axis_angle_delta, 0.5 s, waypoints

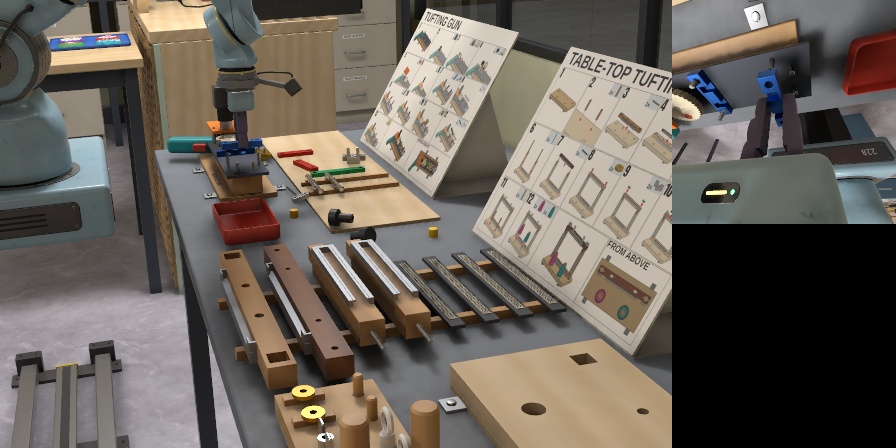R 411 110 851, 0 -1 -100, -1 -100 1, 15. Base. Camera 177 -1373 1218, 24 91 -33, 96 -27 -4

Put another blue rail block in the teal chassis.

position: 0.0 0.0 -0.4; rotation: -0.25 0.01 -0.97 0.1; gripper: 0.9
base: 0.0 0.0 0.0
